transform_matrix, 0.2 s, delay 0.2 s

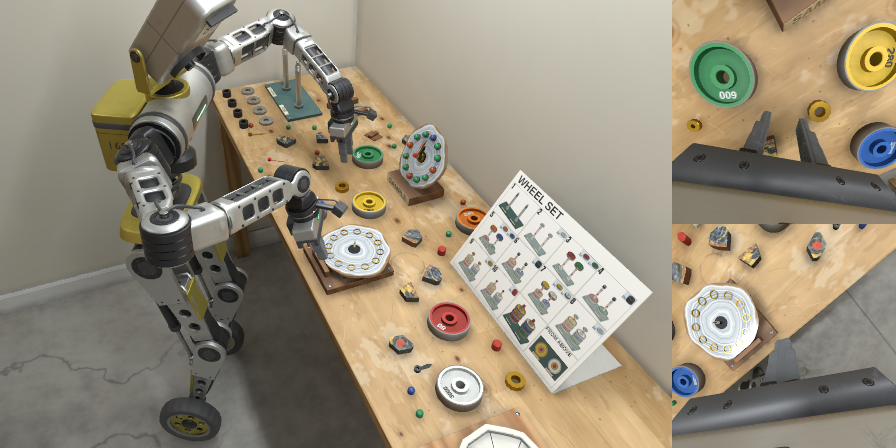R 435 -252 172, 30 1 -95, 1 -100 -1, 0. L 447 272 80, 12 -4 -99, -26 -97 0, 36. Base. Camera 541 -1175 1088, -6 74 -66, 99 10 2
right matrix: 0.954 0.010 0.299 0.435 0.008 -1.000 0.009 -0.252 0.299 -0.006 -0.954 0.172; gripper: 0.000
left matrix: 0.958 -0.259 0.122 0.447 -0.256 -0.966 -0.038 0.272 0.128 0.005 -0.992 0.080; gripper: 0.036
base: 0.000 0.000 0.000

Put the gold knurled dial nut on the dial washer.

right matrix: 0.954 0.010 0.299 0.435 0.009 -1.000 0.007 -0.252 0.299 -0.004 -0.954 0.172; gripper: 0.001
left matrix: 0.972 -0.228 0.051 0.432 -0.228 -0.974 -0.012 0.371 0.052 0.000 -0.999 0.069
